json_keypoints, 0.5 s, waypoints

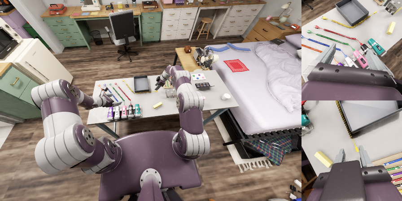R 607 -141 890, 5 43 -90, 97 -22 -6, 45. L 461 210 976, 53 -43 -73, -71 -69 -11, 94. Camera 12 -8 1638, 52 -7 -85, -13 -99 0
{"right": {"points": [601.8, -192.3, 998.2, 575.5, -133.9, 891.6, 639.2, -148.5, 888.0]}, "left": {"points": [397.1, 261.5, 1063.4, 420.2, 170.8, 969.2, 501.4, 249.8, 982.0]}}

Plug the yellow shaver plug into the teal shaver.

{"right": {"points": [612.1, -187.1, 978.0, 589.6, -142.5, 865.4, 645.0, -142.1, 868.2]}, "left": {"points": [396.9, 261.4, 1063.3, 420.0, 170.6, 969.1, 501.2, 249.6, 982.0]}}
